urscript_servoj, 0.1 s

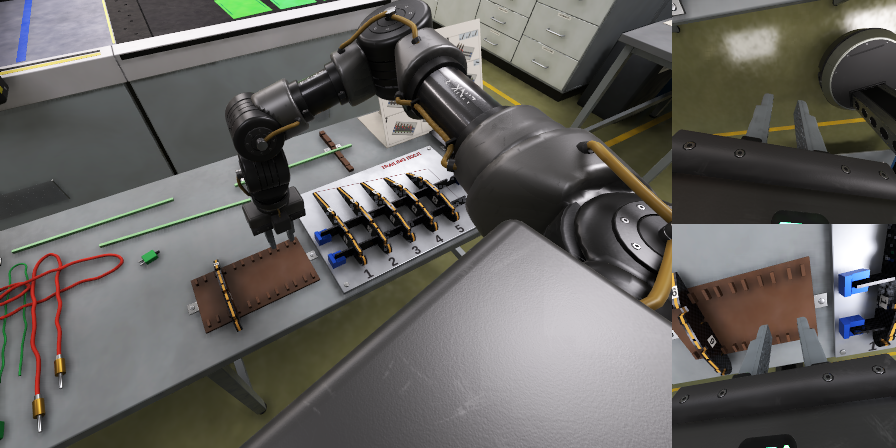R joints 91 28 -111 102 -70 -3 -6, 501 -211 944, 0 0 -100, -19 -98 0, 32. L joints 99 72 -118 124 -73 -8 -72, 367 448 973, 0 0 -100, -53 -85 0, 26. Torso joints 836. Base. Camera 109 -47 1524, 48 -39 -79, -63 -78 0
servoj([1.5812, 0.4876, -1.9415, 1.7732, -1.2134, -0.0594, -0.1097]) # right
rq_move(182) # right
servoj([1.7354, 1.2501, -2.0515, 2.1578, -1.2686, -0.1346, -1.2513]) # left
rq_move(194) # left
set_torso([0.836])
set_base([0.000, 0.000, 0.0000])

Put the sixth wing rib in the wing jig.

servoj([1.5644, 0.3440, -1.9116, 1.6705, -1.2313, -0.0372, -0.0621]) # right
servoj([1.7354, 1.2512, -2.0515, 2.1569, -1.2680, -0.1339, -1.2533]) # left
set_base([0.000, 0.000, -0.0001])
